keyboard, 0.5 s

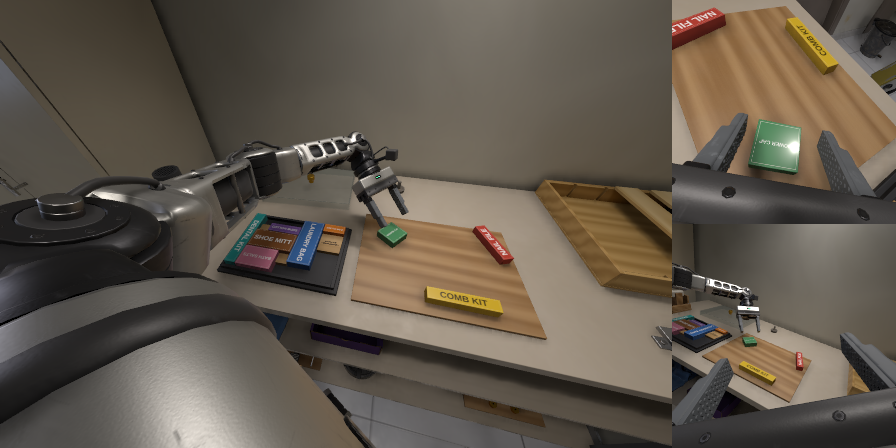R 376 144 -93, -19 7 98, 88 -43 20, 110. L 150 392 436, 49 61 -62, -78 0 -62, 72. Base. Head 42 44. Camera 474, 0 69 72, 100 0 0

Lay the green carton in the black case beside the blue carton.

L> d10 f15 s12 q1 l1
